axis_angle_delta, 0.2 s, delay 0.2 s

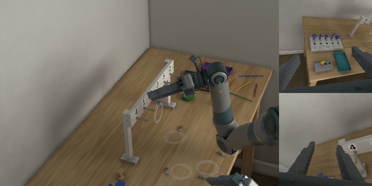R 418 -612 1154, 91 -23 -33, -40 -64 -66, 53. L 475 25 1236, 38 -73 -57, -70 -63 33, 128. Camera 812 815 2155, -19 -81 -55, -96 26 -5

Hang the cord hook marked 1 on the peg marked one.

right position: -6.6 -4.8 -7.9; rotation: -0.35 0.77 -0.53 13.8; gripper: 3.6
left position: 0.0 0.0 0.0; rotation: -0.34 -0.78 0.52 0.1
